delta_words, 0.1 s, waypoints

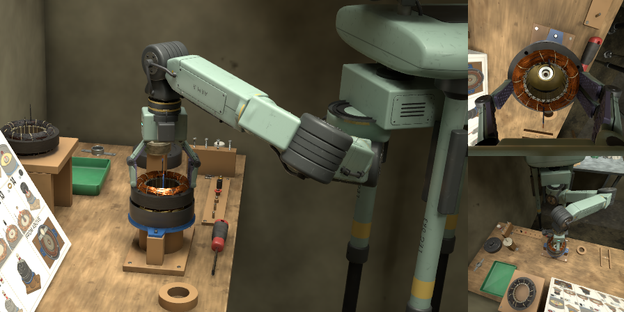R -105 613 1428, 1 100 0, 98 0 19, 102. Base. Camera 768, 2 36 93, 100 -6 0

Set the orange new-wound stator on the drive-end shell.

R right 1 up 2 tipaway 0 close 22 B500500500
